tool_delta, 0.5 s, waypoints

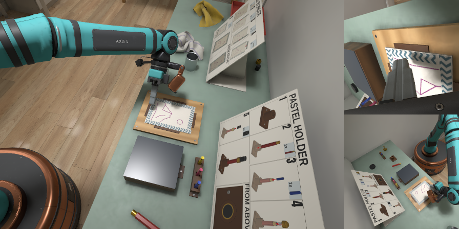R -22 609 463, -15 73 -66, 16 68 71, 0. Camera 662, 8 83 55, 100 -9 0

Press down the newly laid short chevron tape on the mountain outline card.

R500476556494500500501
